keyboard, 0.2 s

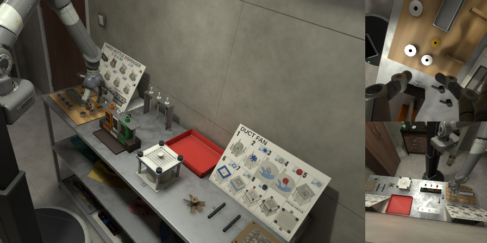R -376 882 1355, 0 100 0, 43 0 90, 50, tips 0 -43 176, 30 125 157, 0 30 178, -30 125 157. Base. Camera 978, 7 57 82, 99 -13 0

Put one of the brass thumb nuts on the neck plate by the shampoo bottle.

> a19 f11 w18 q3 x12 thumb 0 3 0 middle 0 -2 -1
